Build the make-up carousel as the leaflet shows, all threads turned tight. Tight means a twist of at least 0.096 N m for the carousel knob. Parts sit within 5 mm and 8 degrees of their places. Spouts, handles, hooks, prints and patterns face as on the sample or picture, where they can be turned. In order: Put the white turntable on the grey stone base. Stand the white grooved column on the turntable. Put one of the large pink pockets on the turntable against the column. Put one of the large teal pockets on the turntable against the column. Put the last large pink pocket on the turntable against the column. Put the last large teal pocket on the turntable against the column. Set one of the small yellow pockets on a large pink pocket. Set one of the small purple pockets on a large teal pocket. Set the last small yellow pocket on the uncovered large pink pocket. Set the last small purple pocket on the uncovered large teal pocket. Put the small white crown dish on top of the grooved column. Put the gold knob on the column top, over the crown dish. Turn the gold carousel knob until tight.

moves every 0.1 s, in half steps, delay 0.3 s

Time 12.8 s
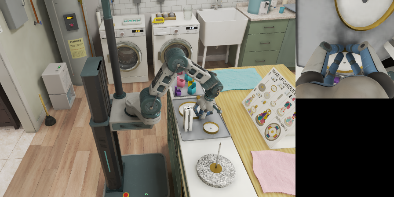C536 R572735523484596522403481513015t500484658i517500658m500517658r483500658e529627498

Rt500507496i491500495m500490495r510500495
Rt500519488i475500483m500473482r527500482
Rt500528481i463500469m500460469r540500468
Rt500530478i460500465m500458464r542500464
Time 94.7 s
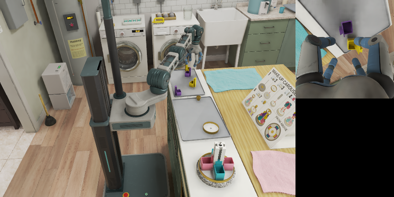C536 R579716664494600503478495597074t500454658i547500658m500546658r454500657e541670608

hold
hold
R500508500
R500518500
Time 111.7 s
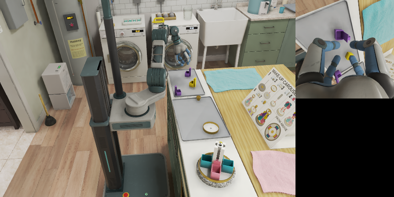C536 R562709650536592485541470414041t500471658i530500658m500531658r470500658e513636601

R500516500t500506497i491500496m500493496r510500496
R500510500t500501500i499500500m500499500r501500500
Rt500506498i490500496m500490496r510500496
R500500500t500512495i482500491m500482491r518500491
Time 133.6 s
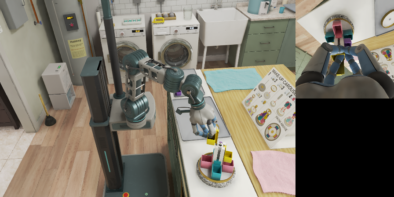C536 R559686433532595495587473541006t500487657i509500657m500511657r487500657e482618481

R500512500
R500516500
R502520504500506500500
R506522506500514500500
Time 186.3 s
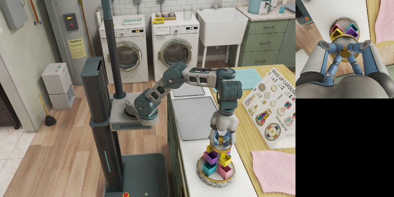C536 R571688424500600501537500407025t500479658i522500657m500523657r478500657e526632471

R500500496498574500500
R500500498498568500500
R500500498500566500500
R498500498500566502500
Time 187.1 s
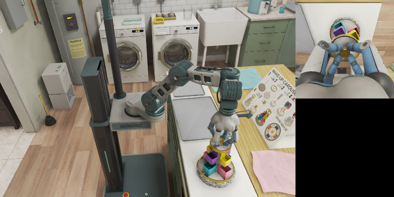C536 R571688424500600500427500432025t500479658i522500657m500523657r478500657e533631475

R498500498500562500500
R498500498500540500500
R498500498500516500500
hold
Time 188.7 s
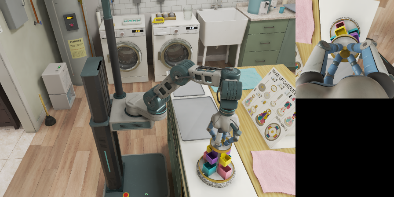C536 R571688424500600500421500561025t500479658i522500657m500523657r478500657e535632476

R500500500500570500500
R500500500500568500500
R500500502500562500500
R500500502500540500500
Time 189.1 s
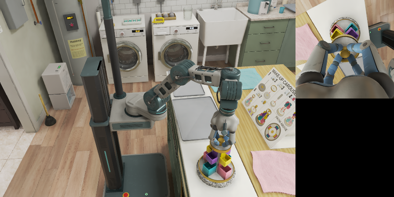C536 R571688423500600500462500592025t500479658i522500657m500523657r478500657e535632476

hold
Rt500508496i490500496m500489496r511500495
Rt500507497i493500497m500492497r509500496
Rt500505498i494500498m500494498r507500497
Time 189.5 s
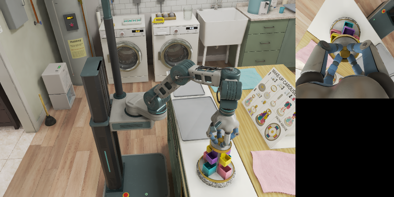C536 R571688424500600500498500600025t500479658i522500657m500523657r478500657e535632477

R500500500500496500500t500502499i498500499m500498499r502500499
R500500500500486500500t500499500i501500500m500501500r499500500
R500500500500452500500t500497500i503500500m500503500r497500500
R500500500500418500500t500495500i505500500m500505500r495500500
R500500500500398500500t500492500i507500500m500507500r493500500
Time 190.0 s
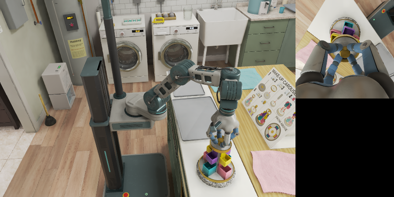C536 R571688424500600500496500600026t500479658i522500657m500524657r477500657e535631477

R500498500500390500500t500495500i504500500m500503500r497500500e494500494
R500498500500388500500r499500500
R498500498500388500500m500499500
R502500502500388500500
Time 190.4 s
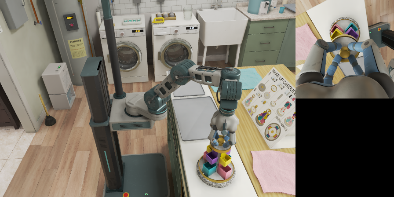C536 R571688424500600500446500584037t500473658i527500657m500529657r472500657e535632477

R502500502500388500500
R498500500500388500500
R498500498500388500500
R500500500500388500500
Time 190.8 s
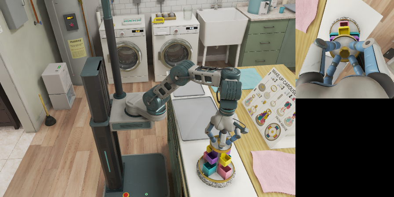C536 R571688424500600500401500517040t500471658i529500657m500529657r471500657e535632476

R500500500500388500500t500506499i495500500m500496500r505500500
R500500500500388500500e487498491
R500500500500396502500t500505500m500496500
R498500500500436500500t500504500i495500500m500496500r505500500
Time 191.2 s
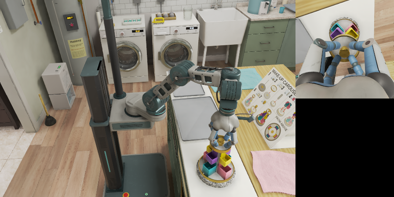C536 R571688424500600500421500438040t500471658i529500657m500529657r471500657e534632475

R500500500500478500500t500499500i495500500m500496500r505500500
Ri495500500m500496500r502500500
R500500500502500500500t500499500i501500500m500496500r500500499
Rt500502499i497500498m500498499r503500498
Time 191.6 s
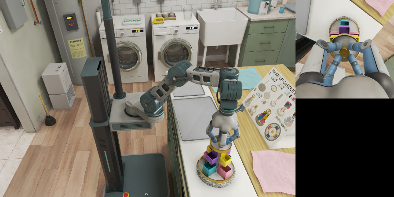C536 R571688424500600500479500402030t500476658i524500657m500525657r476500657e532632474

R500500500500500500500t500506498i491500496m500494497r509500496
R500500500500504500500t500509496i486500494m500489494r514500494
R500500500500516500500t500509496i485500493m500487493r516500493
R500500500500532500500m500487494
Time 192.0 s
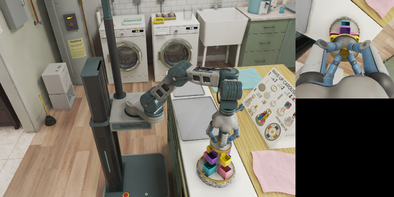C536 R571688424500600500481500402028t500475657i523500658m500522658r476500657e532631474

R500500500500550500500r515500494
R500500500500564500500
R500500500500572500500
R500500500500572500500
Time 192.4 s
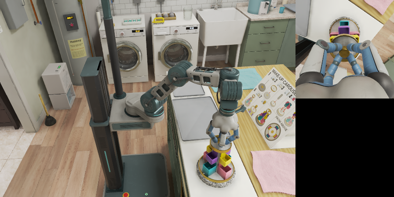C536 R571688424500600500469500405025t500477657i521500657m500521657r478500657e532632474

R500500500500572500500
R500500500498572500500
R502500500498572500500
R502500500500572500500
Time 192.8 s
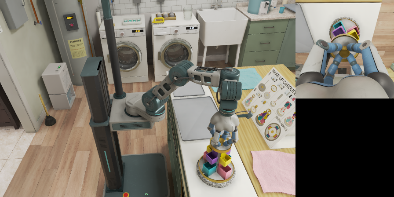C536 R571688424500600501427501432025t500477657i521500657m500521657r478500657e534632475

R502500500500572500500
R502500500500572500500
R502500500500572500500
R502500498500572500500
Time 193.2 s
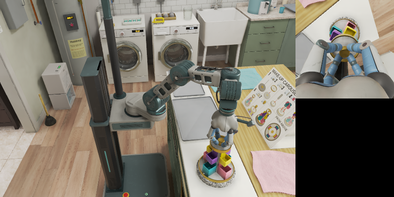C536 R571688424500600500402500480025t500477656i521500657m500521657r478500657e535632476

R502500498500572500500
R502500498500572500500
R502500498500572500500
R500500498498572500500i486501494r515501493
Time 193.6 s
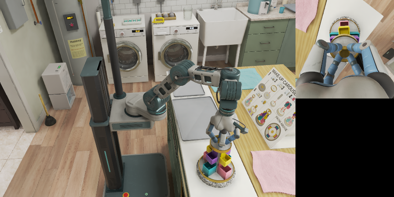C536 R571688424500600500406500533025t500478656i521500657m500521657r478500657e535632476

R500500498498572500500
R502500498500574500500
R502500498500574500500t500507498i485501494m500488495r515501493
R500500498500566500500i485501493r515501492
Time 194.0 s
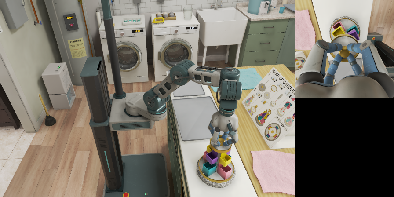C536 R571688424500600500436500577025t500478656i521500657m500521657r478500657e535632476

R500500498500542500500t500507497i485501493r515501492
Ri485501493r515501493
Ri485501493r515501493
R500500500i485501493r515501493
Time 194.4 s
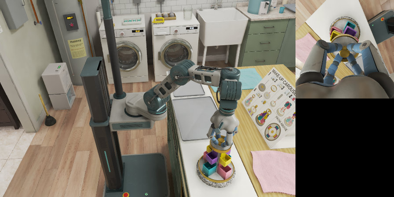C536 R571688424500600500483500599025t500478657i522500657m500521657r478500657e535632477

Ri485502493r515502493
Ri485502493r515502493
Ri485502493r515502493
Ri485502493r515502493
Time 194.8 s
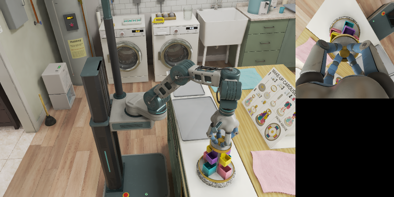C536 R571688424500600500490500600025t500478657i521500657m500521657r478500657e535632477

R500500500500504500500i485502493r515502493
R500500500500512500500i485502493r516502493
R500500500500518500500i485502493r516502493
R500500498500514500500i485502493r516502493
Ri485502493r516502493
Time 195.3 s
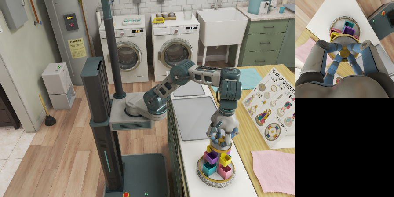C536 R571688424500600500492500600025t500477657i521500657m500521657r478500657e535632477

Ri485502493r516502492
Ri485502493r516502492
R500500500500502500500t500508496i483502491m500486493r518502491
R500500500500510500500t500509496i481502490m500484492r520502490
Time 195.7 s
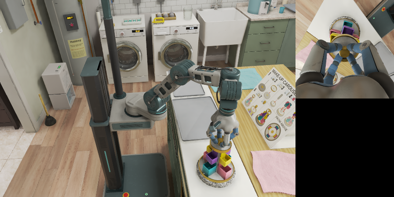C536 R571688424500600500500500600025t500478657i522500657m500521657r478500657e535632477

R500500500500514500500i481502490r520502490
Ri481502490r520502490
Ri481502490r520502490
R500500500500502500500i481502490r520502490
Ri481503490r520502490
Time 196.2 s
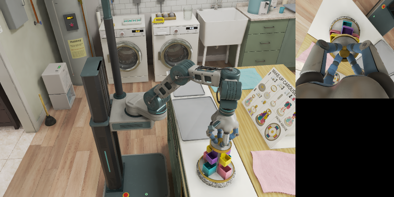C536 R571688424500600500506500600024t500478657i521500657m500521657r478500657e535632477

R500500500500502500500t500511495i479503489m500482491r522502488
R498500500500508500500t500512495i477503488m500480490r524503487
R498500502500512500500i477503488r524503487
R498500502500510500500t500512494i477503487r524503486
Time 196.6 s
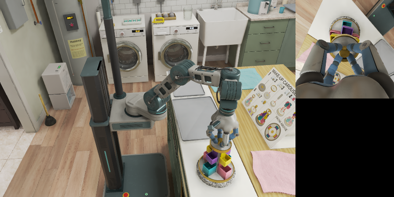C536 R571688424500600500506500600024t500478657i521500657m500521657r478500657e535632477

Ri477503487r524503486
Ri477503488r524503487
Ri477503488r524503487
Rt500509496i483502492m500486493r518502491
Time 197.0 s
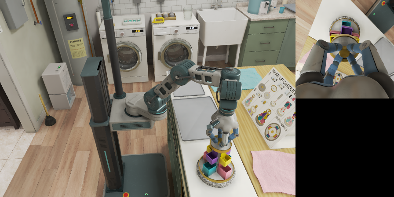C536 R571688424500600500512500599024t500478656i521500657m500521657r478500657e535632477

Rt500503499i495501498m500496498r505501498
Rt500499500i501500500m500501500r499500500
Rt500497500i503500500m500503500r497500500
Rt500495500i507500500m500506500r494500500
Rt500491500i511500500m500511500r491500500
Ri508500500m500508501
R500500500t500496501r496500500
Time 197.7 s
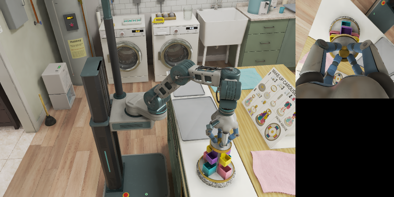C536 R571688424500600500512500599029t500475657i523500657m500523657r475500658e535632477

Rm500502500
R502498498m500501500
R502496498498500498500t500493500i507500500m500508500r493500500
R500490500496498498500t500486500i515500500m500515500r486500500
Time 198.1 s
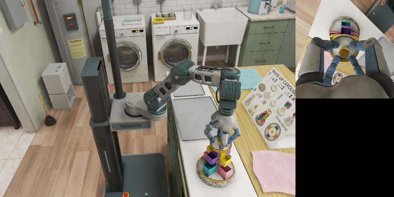C536 R571688424500600500513500599046t500467657i532500657m500532658r468500658e535632477

R500484500494494496500i513500500m500513500r487500500
R498470502491486491500
R496456506487480489500e508494529
R487444517485478489500e501484548
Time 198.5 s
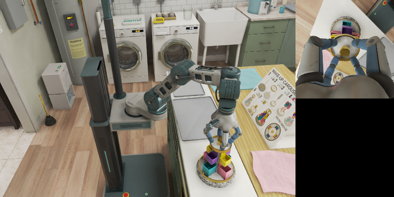C536 R571686424502600498511501599066t500457658i542500658m500542658r459500658e535632477

R476438531485478491500e488472559
R461442540488480495500e474464568
R453450549494482500500e465464576
R452464553498486502500e463470572
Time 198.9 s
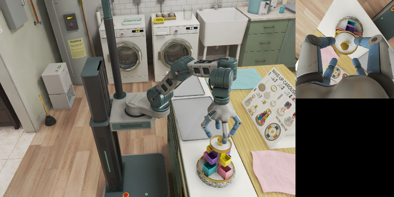C536 R569676426511599489498511599075t500453658i547500658m500547658r453500658e536630483

R457478547498490504500e470478560
R468490534500492502500e479486543
R481496521500494502500e486492527
R489498509e493496514
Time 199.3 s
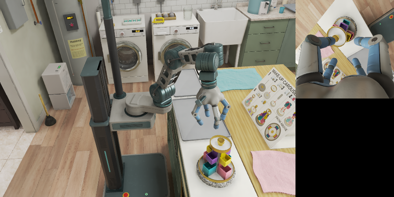C536 R560666436514598486486516598075t500453658i547500658m500547658r453500658e530623498

hold
hold
R502502500
hold
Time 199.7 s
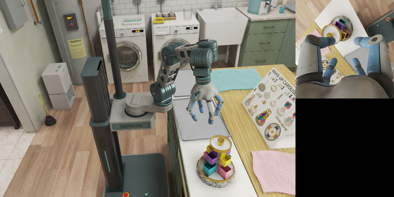C536 R556665440513598486482516597075t500453658i547500658m500547658r453500658e527621504

hold
hold
hold
hold
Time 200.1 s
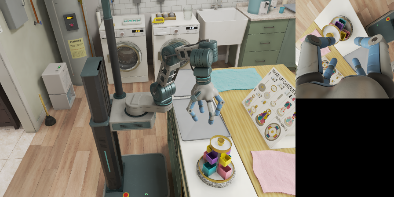C536 R556665440513598486482516597075t500453658i547500658m500547658r453500658e527621504

hold
hold
hold
hold
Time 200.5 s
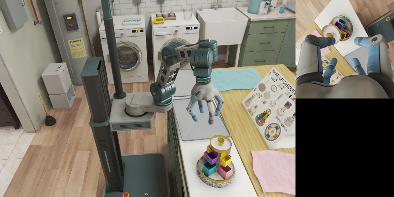C536 R556665440513598486482516597075t500453658i547500658m500547658r453500658e527621504

hold
hold
hold
hold
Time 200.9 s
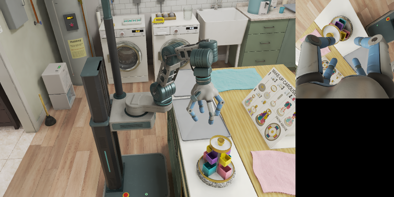C536 R556665440513598486482516597075t500453658i547500658m500547658r453500658e527621504

done
